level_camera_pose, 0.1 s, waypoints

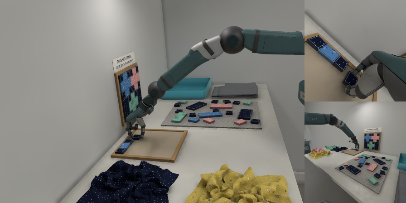R -125 494 1069, 0 100 -1, -95 0 31, 19, tips 15 22 124, 15 68 125, 7 43 72. Base. Camera 518, -3 30 95, 99 10 0
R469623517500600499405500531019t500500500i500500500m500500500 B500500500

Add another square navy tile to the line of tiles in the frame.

R469623517500600499405500532004t500503499i500498500m500500501 B500500499
